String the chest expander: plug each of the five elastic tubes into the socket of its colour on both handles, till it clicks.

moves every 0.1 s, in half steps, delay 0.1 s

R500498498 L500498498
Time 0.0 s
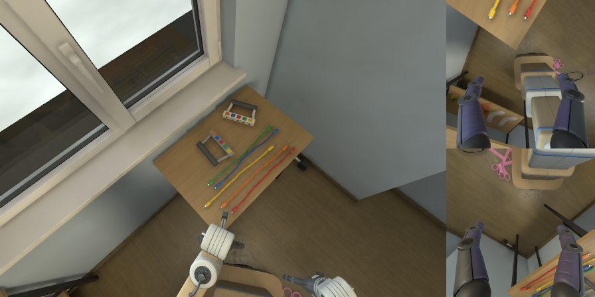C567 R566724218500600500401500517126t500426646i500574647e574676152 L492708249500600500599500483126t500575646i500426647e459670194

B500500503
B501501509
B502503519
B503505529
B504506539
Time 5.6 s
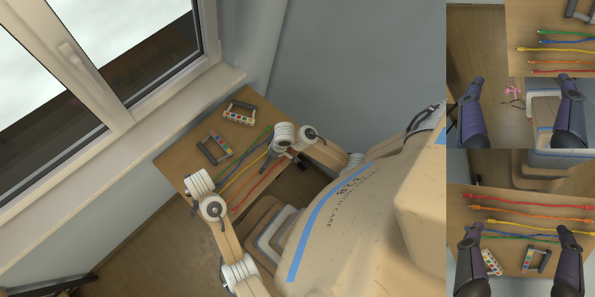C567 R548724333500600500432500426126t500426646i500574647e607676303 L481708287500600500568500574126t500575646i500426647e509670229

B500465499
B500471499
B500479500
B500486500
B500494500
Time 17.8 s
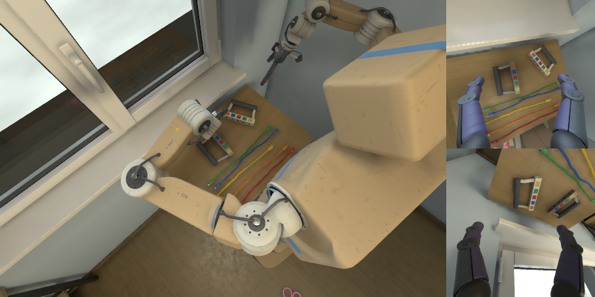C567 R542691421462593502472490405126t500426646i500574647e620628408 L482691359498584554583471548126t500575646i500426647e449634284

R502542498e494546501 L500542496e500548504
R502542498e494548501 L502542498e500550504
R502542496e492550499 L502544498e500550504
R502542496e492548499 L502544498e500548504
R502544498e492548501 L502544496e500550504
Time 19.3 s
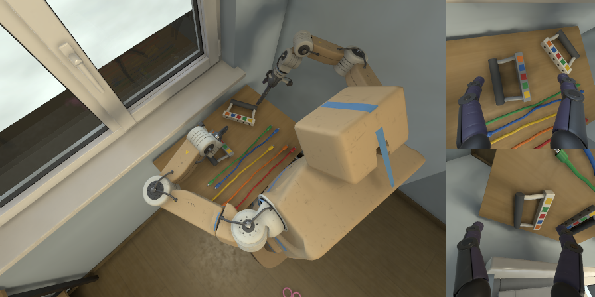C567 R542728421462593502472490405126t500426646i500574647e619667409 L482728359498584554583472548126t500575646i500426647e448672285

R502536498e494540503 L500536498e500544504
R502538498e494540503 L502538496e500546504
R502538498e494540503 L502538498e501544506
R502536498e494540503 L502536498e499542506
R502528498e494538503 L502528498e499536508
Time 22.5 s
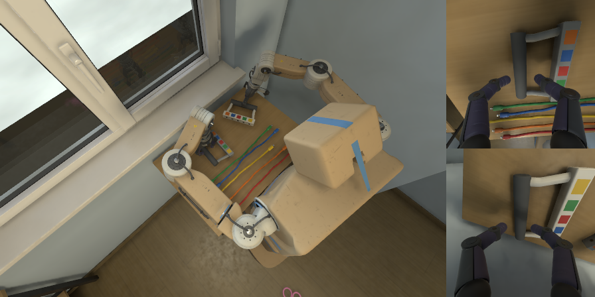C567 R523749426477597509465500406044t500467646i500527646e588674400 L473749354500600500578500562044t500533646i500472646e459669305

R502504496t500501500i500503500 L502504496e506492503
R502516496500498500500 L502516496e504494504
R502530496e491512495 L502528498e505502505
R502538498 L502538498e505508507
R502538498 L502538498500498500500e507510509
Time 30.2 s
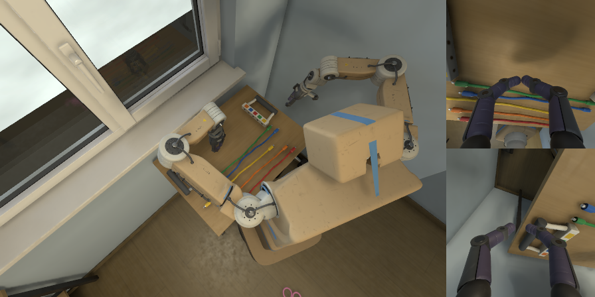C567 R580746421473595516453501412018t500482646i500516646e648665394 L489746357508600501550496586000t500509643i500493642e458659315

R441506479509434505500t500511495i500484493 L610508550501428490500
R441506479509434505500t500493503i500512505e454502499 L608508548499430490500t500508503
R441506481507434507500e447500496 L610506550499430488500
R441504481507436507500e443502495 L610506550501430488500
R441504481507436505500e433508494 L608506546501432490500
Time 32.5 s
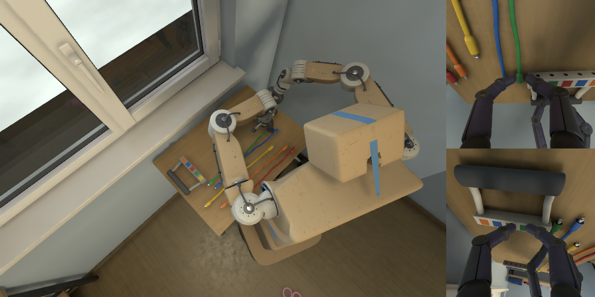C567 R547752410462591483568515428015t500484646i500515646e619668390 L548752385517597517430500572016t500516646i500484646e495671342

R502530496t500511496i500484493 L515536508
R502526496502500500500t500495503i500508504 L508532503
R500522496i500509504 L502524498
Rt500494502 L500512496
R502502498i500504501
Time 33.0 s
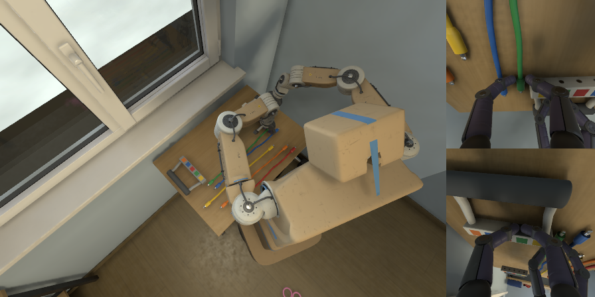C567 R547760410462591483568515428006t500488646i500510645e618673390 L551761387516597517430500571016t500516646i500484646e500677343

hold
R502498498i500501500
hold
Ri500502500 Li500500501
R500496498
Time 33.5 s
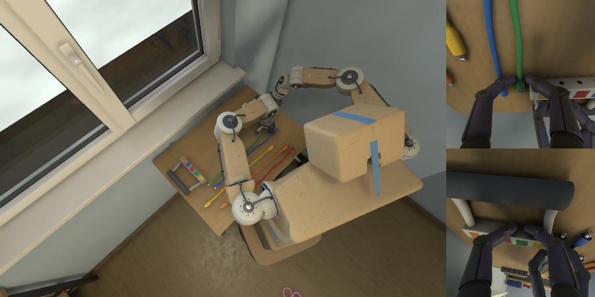C567 R547760410462591484568515428012t500485646i500514646e618673390 L551761387516597517430499571015t500516646i500484646e500677343

Lt500501501
R500496498 Li500499501
Ri500500501
Ri500499500
Ri500499500
Lt500495500i500505500
hold
Lt500494500i500505500
Lt500494500
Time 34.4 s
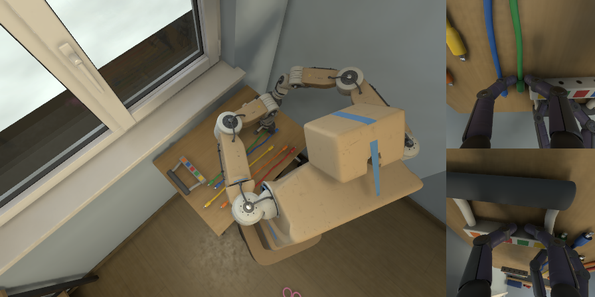C567 R547760410462591484568515428013t500485646i500514647e617673390 L551761387516597517430499571010t500513646i500487647e500677343

Lt500491496i500513494
Lt500475485i500536477
Lt500461471i500552454
Lt500459467i500554447
L500490496i500554448
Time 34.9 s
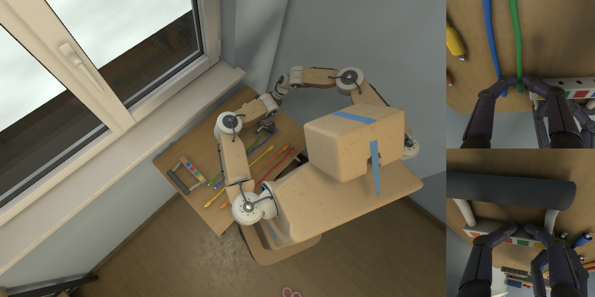C567 R547760410462591484568515428013t500485646i500514647e617673390 L551761387516597517430499571005t500510645i500488646e500677343

L500472498t500460468
L488454499t500462471i500553452
L468446498t500466476i500549461
L436454501t500470481i500544469
L404476503t500475486i500537477
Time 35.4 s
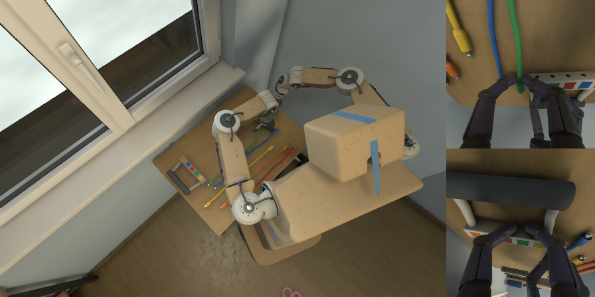C567 R547760410462591484568515428013t500485646i500514647e617673390 L548753387516597517429499571005t500510645i500488646e496672342

L400502504t500479489i500532482
L422528503
L459538507
L491534513
L509522509
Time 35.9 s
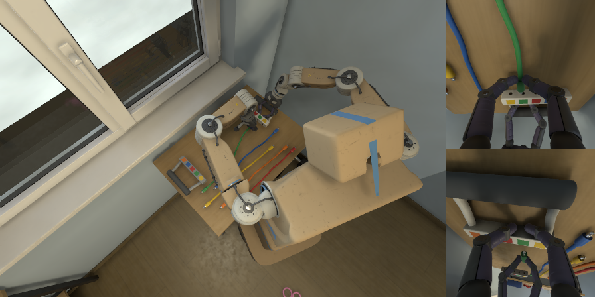C567 R547760410462591484568515428013t500485646i500514647e617673390 L528756389517597517430500571005t500510646i500488646e483674338

L508508503
hold
L502498498
hold
L504496502
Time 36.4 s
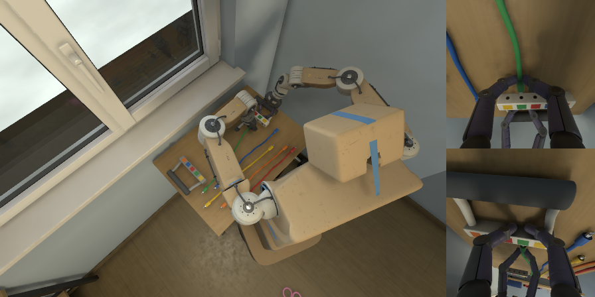C567 R547760410462591484568515428013t500485646i500514647e617673390 L529759390516597517430500571005t500510646i500488646e485676339

L511496507
L516496512
R500498496 L518496514
R497498492 L518496514
R495496489 L516498512
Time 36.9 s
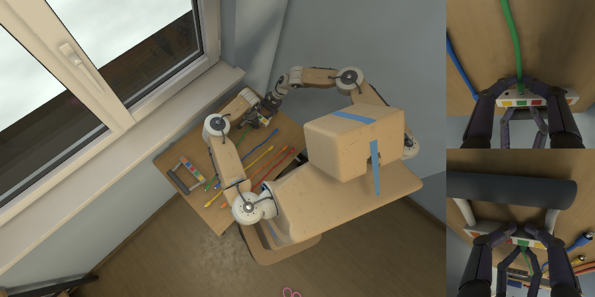C567 R546760410462591484568515428013t500485646i500514647e617673390 L532759394516597517430500571005t500510646i500488646e489676340

R490496485 L516498514
R484494482 L520498518t500474485i500538476
R482494480498498502500 L522496518t500471482i500543471
R479494474 L526494517t500467478i500547464
Ri500502501 L526492517t500464474i500550458
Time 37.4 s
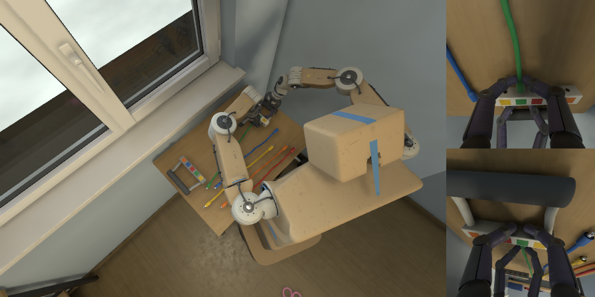C567 R546760410464592485567515428012t500485646i500513646e616673390 L534759396515598515429500571005t500510645i500488646e495676342

Lt500461470i500553451
Ri500503502 Lt500460468i500555448
R479494472
hold
R486494480t500499500i500506502 L517496504t500463473i500552455
R497496490i500507502 L507498495t500478487i500535478
R500496502499498506500t500498501i500507503 L499498490t500499499i500508497
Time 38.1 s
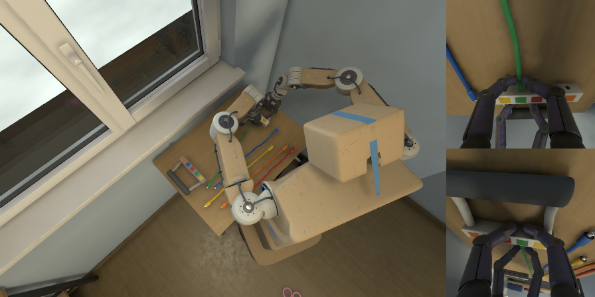C567 R546760410464592485568515428012t500485646i500513646e616673390 L534759397515598515429499571005t500510645i500488646e496676342

R493496511503498508500i500507503 L495498489t500507501i500496501
R486498518507500509500t500499500 L495492491t500507501i500494501
R480498522512500513500i500499499 L497478494t500506501
R477498527514498515500i500497498 L507466491t500502500i500497500
R477498529514498515500i500496498 L522456483e506468499
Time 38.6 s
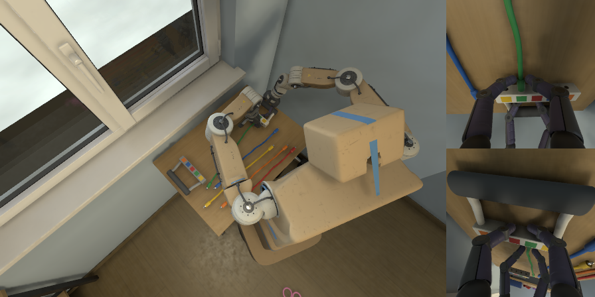C567 R543760413457590488568523430020t500483646i500519648e617675390 L534757395516597517430499571016t500517646i500484647e492675341

R479498527512500513500 L543464469t500499500e510474503
R482496522511500511500i500499500 L565480452t500499500
R487496514509500507500 L578494445500498500500
R495496505504500504500 L580498446500498498500
L565500454
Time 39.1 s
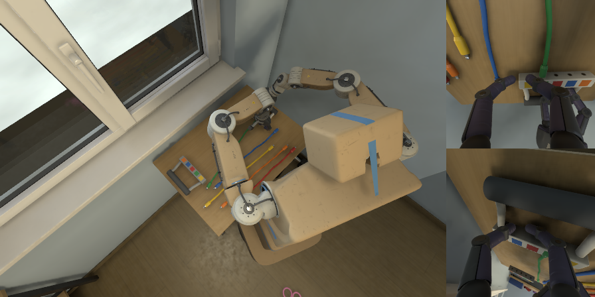C567 R538760421449586496566536434016t500483646i500516647e617678390 L546751386516597518429499570017t500517646i500484646e495671342

L547498468
L524498481
L509498491
L502498496
hold
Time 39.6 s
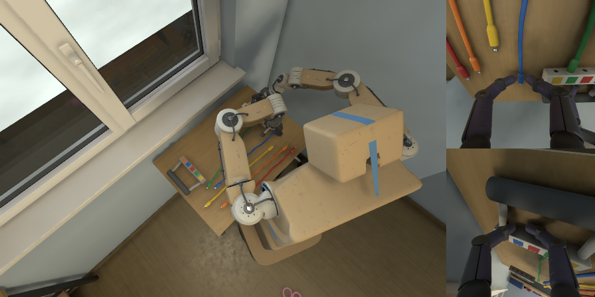C567 R537760421448585497565537434017t500483646i500516647e617678390 L557751380517597517429500570016t500517646i500484646e500672343

hold
R501498490t500503499i500495498 L505508505500502500500
R500498484t500509497i500486495 L511520511500504500500
Rt500504499i500494498 L514532513500504500500
R501496494t500509496i500487494 L509534509500504500500
Rt500496502i500507503 L504530504
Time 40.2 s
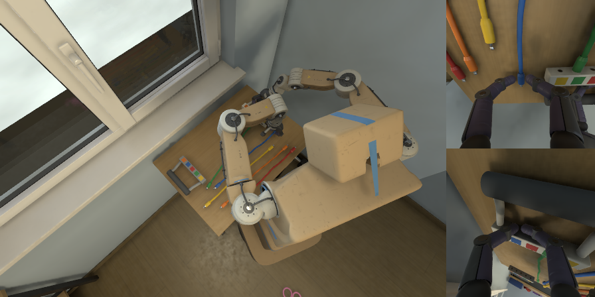C567 R537760419448585497565537434002t500489644i500507644e618678391 L559756382517597516430500572016t500517646i500484646e503674344

L502524500
L500512498
hold
hold
Lt500495500i500504500
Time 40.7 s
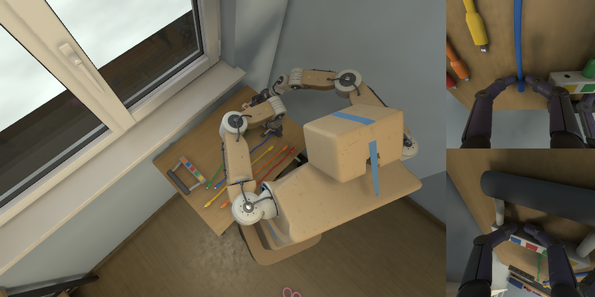C567 R537760419448585497565537434012t500485646i500514646e618678391 L560761383517597516431500573016t500516646i500484646e504678344

hold
Li500504500
Lt500495500i500505500
Lt500492497i500512495
Lt500476487i500535479
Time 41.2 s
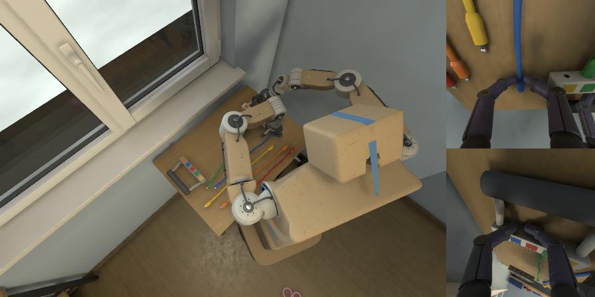C567 R537760419448585497565537434012t500485646i500514646e618678391 L560761383517597516431500573008t500512646i500487647e504678344

Lt500462472i500551456
Lt500460468i500553449
L500490496
L500472496
L490456501t500464474i500550457
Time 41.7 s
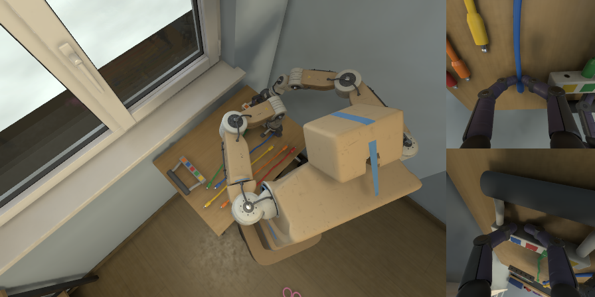C567 R537760419448585497565537434012t500485646i500514646e618678391 L560760382517597516431500573005t500509645i500488646e504677344

L475444509t500469479i500545466
L446452518t500474484i500540474
L415474530t500479489i500533482
L394492539500498500500t500480490i500531483
L390498541
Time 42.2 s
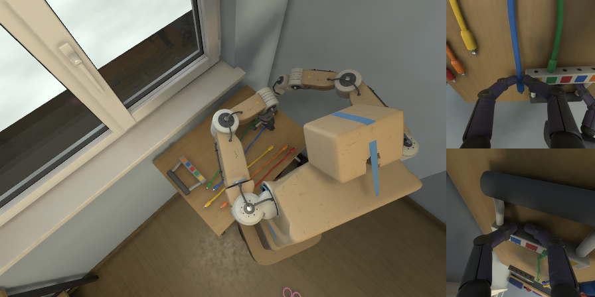C567 R537760419448585497565537434012t500485646i500514647e618678391 L546751388517597516431500572005t500510645i500488646e497671342

L390498541
L388498541
L407508535t500479489
L435528528
L470538520
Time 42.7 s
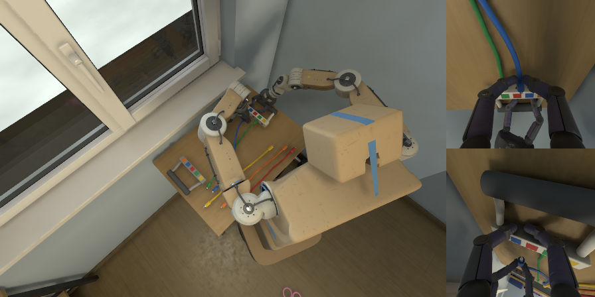C567 R537760419448585497565537434012t500485646i500514647e618678391 L519752399518597516431501572005t500510645i500488646e486671339

L500534516t500477488i500534480
L511522509
Lt500479489i500531482
hold
hold
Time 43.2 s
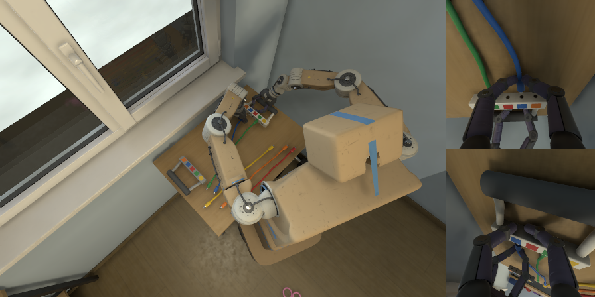C567 R537760419448585497565537434012t500485646i500514647e618678391 L518759402517597516431500572005t500510645i500488646e489676341

hold
hold
L504498496
hold
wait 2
L506496503
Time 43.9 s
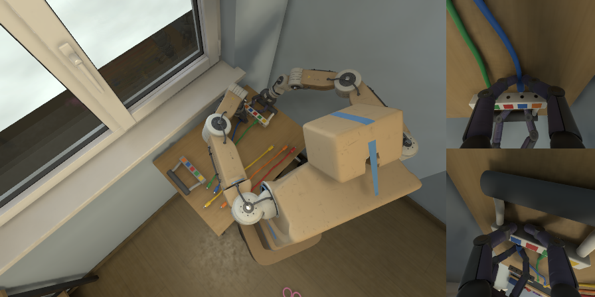C567 R537760419448585497565537434012t500485646i500514647e618678391 L518759402517597516431500572005t500510645i500488646e489676341

L511494511
R502496496 L514494515
R499496494 L516496512
R495496491 L515498510
R493498489 L513500511
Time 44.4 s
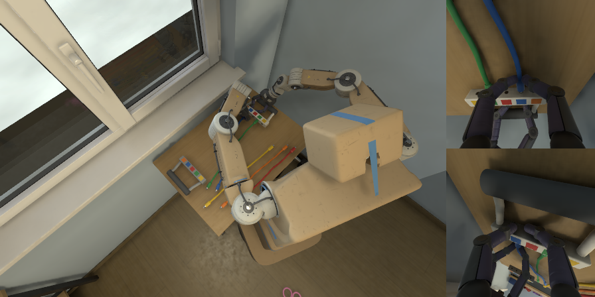C567 R537760419448586497565537434012t500485646i500514647e618677391 L521759406517597516431500572005t500510645i500488646e495676342

R488496483 L518498512t500475486i500537477
R486496480 L522496514t500471482i500541471
R481496476498498502500 L522494514t500468478i500546465
R479496472 L524494513t500465475i500549459
L521494510504500498500t500462470i500552452
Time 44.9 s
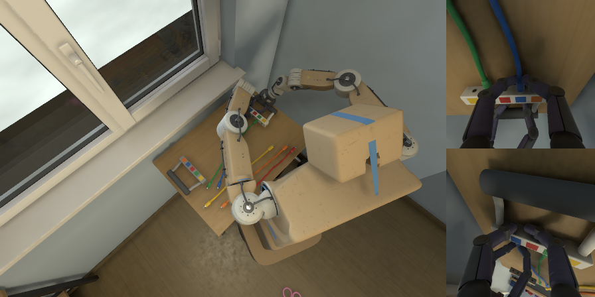C567 R537760419449586500564537433012t500485646i500514646e617677390 L522759408516598515430500572005t500509645i500488646e503677344

Ri500501500 Lt500461469i500554449
Ri500502501
hold
R483496472t500493501i500509501 L519496504i500553450
R492498481t500488501i500513501 L509496495t500470480i500545466
R501496492t500486501i500515501 L498498486t500490494i500521490
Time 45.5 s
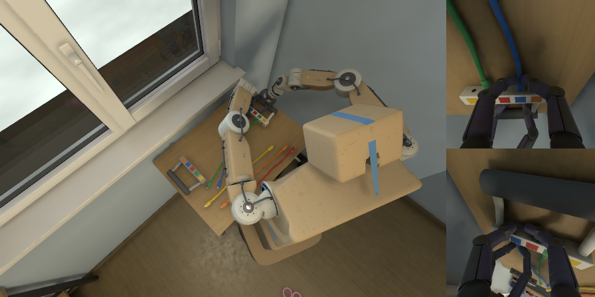C567 R537760419449586500564537433013t500485645i500514646e617677390 L523759409516598515430500571005t500509645i500488646e505677344

R504478496t500486501i500516502 L494498485t500505501i500499500
R507462493496498500500i500513501 L492494487t500507501i500495501
R522454479491500491500t500501500i500502500 L495480489t500507501i500494501
R540458463482500482500t500505500i500496500 L501468488
R558470445473502473500i500494500 L513460472t500501500i500498500
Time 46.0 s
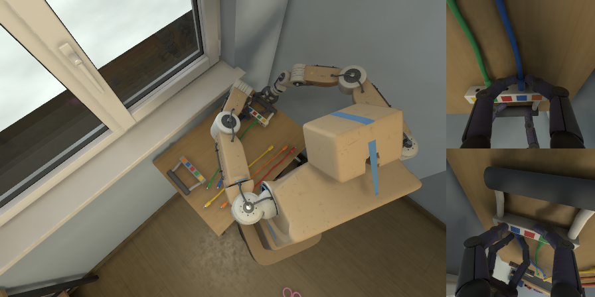C567 R540753416452587494566532432042t500472646i500530647e620673391 L522757407517597517430500572016t500517646i500484647e497676343

R569486434466502468500t500503500i500495500 L523460451498500502500
R560494441470502471500 L536472425496500502500i500501500e460478485
R540498461480500480500 L548490408496502502500t500499500e462486486
R522498479 L553498399496502502500e472486487
R509498491496500496500e489498493 L554500395495502505500e489490491
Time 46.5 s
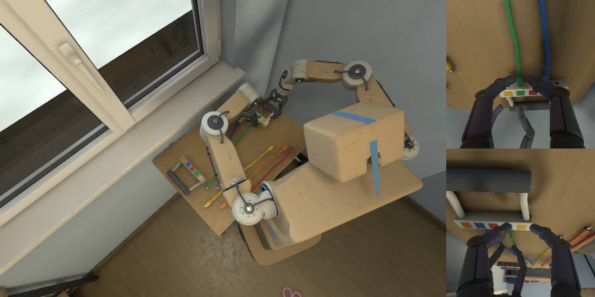C567 R554750404471592474569502427032t500476646i500524647e620666390 L530751390515598516431499572016t500517646i500484647e487670339

L554500393e500486498
L554498397494502503500e516480502
L553502399494500503500e521486506
L549502406494500503500e533488508
R500494498 L538496429496502502500e531478506
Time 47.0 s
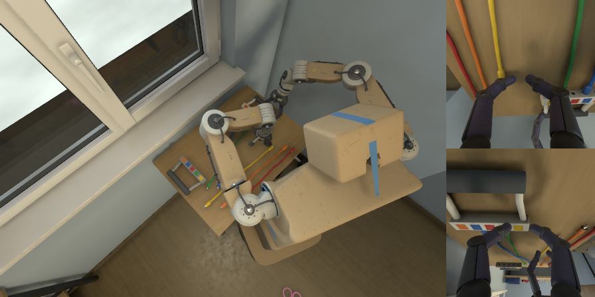C567 R554751403471592473569500427032t500476646i500524647e620666390 L544751363512599513431499572016t500517646i500484647e488666339

L525498453496502502500e521480504
L509500477
hold
hold
hold
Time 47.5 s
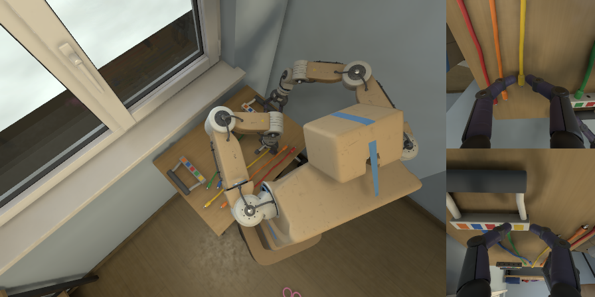C567 R554750403471592473569500427032t500476646i500524647e620666390 L548751355510599511432499573016t500516646i500484647e493662340

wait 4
L500498500
hold
hold
hold
R502508496500498500500 L506508503500502500500
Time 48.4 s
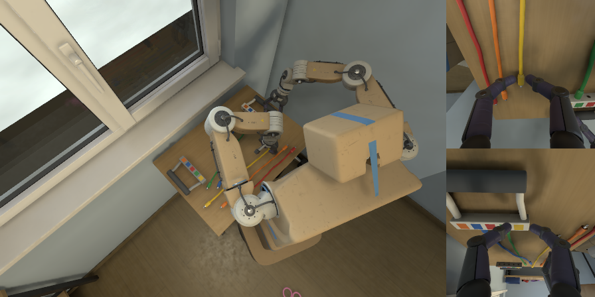C567 R554750403471592473569500427032t500476646i500524647e620666390 L548751355510599511432499573016t500516646i500484647e493662340

R501520492500494500500 L511520509
R499530492 L511530511500504500500
R499532494502498500500 L509534509
R502528496 L506532503500502498500
R502522498 L504524500
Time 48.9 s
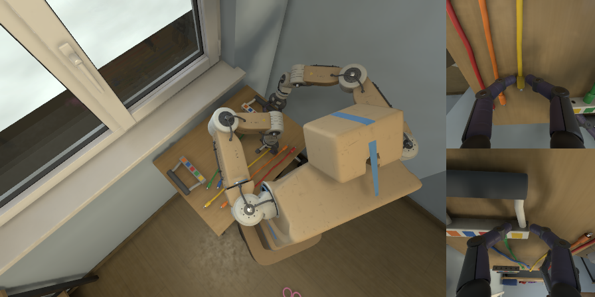C567 R554757402472592473571500429032t500476646i500524647e618669390 L551759358511599510433500575016t500516646i500484647e495667341

R500510498500500500500 L500512498
hold
R502498498
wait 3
Rt500506500i500494500 Lt500495500i500505500
hold
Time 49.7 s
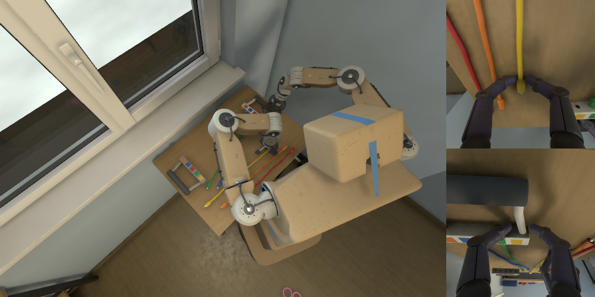C567 R554760402472592472571500429032t500476646i500524647e617672390 L551761358512599510434500575016t500516646i500484647e495670342

Rt500506500i500494500 Li500505500
Rt500505500i500494500 Lt500499500i500501500
Rt500511496i500484494 L500500496t500484492i500524487
Rt500502500i500497500 Lt500469480i500544468
Lt500464474i500549458
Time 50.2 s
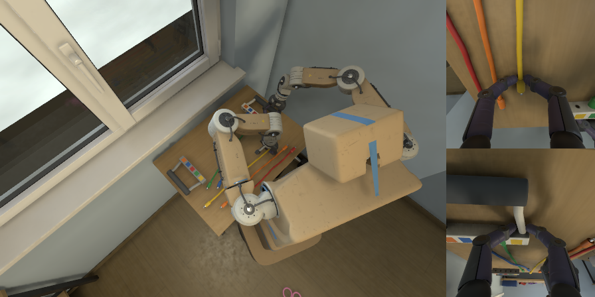C567 R554760402472592472571500429013t500486646i500515646e617672390 L551761358512599510434500575007t500512646i500488646e495670342

Lt500469480i500544467
L502490498t500475485i500538475
L502474498t500480490i500531483
L495458505i500530483
L486446516t500480490
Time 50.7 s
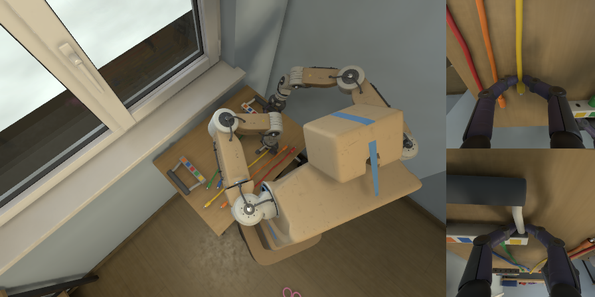C567 R554760402472592472571500429014t500485646i500515647e617671390 L551759358512599510434500575005t500511645i500489646e495668342

L470452538500498500500
L453472562500494500500
L441490577500494500500
L433498586500494500500e487498495
L444512575500494502500
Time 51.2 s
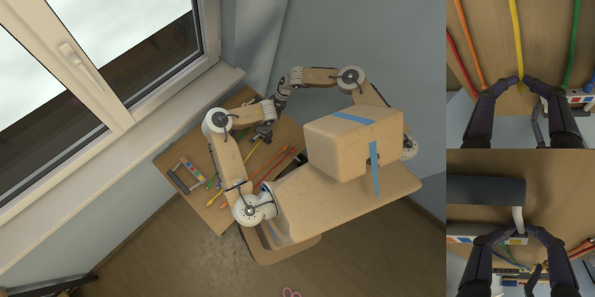C567 R554760402472592473571500429014t500485646i500515647e617671390 L542751370511599510431501573005t500511645i500489646e490663339

L468530552502496502500t500476487i500535478
Ri500499499 L490540531t500472483i500540472
L504532520t500468480i500545466
L509520511t500469480
L508506503t500474484i500539474
